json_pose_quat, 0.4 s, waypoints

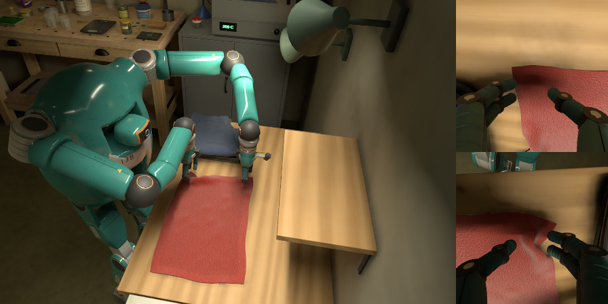R 265 139 857, -2 10 -100, -28 95 10, 44, tips 0 -31 146, 12 30 147, -12 30 147. L 461 231 856, -3 9 -100, 29 -95 -9, 44, tips 0 31 146, 12 -30 147, -12 -30 147. Base. Camera 797 -622 1783, -33 67 -66, 89 46 3
{"right": {"position": [0.265, 0.139, 0.857], "rotation": [0.003, 0.144, -0.988, -0.049], "gripper": 0.044, "thumb": [0.000, -0.031, 0.146], "index": [0.012, 0.030, 0.147], "middle": [-0.012, 0.030, 0.147]}, "left": {"position": [0.461, 0.231, 0.856], "rotation": [0.045, -0.988, -0.148, 0.006], "gripper": 0.044, "thumb": [0.000, 0.031, 0.146], "index": [0.012, -0.030, 0.147], "middle": [-0.012, -0.030, 0.147]}, "base": [0.000, 0.000, 0.000]}

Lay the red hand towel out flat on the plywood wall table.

{"right": {"position": [0.265, 0.138, 0.893], "rotation": [-0.004, 0.145, -0.989, 0.003], "gripper": 0.056, "thumb": [0.000, -0.037, 0.146], "index": [0.012, 0.036, 0.147], "middle": [-0.012, 0.036, 0.147]}, "left": {"position": [0.462, 0.230, 0.893], "rotation": [-0.007, -0.989, -0.148, -0.002], "gripper": 0.056, "thumb": [0.000, 0.037, 0.146], "index": [0.012, -0.036, 0.147], "middle": [-0.012, -0.036, 0.147]}}
